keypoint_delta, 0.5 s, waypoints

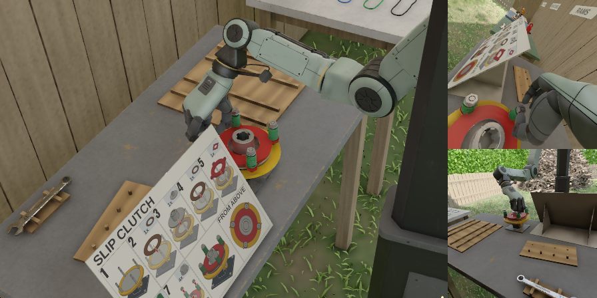R -95 1001 1093, 0 100 0, -80 0 -59, 13, tips 22 33 129, 24 79 130, 8 53 90, -13 48 80. Base. Camera 1149, -4 69 72, 100 6 0

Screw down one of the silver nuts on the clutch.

R500504500495499497504499503t500500500i501491500m500500500r500500500 B500500500
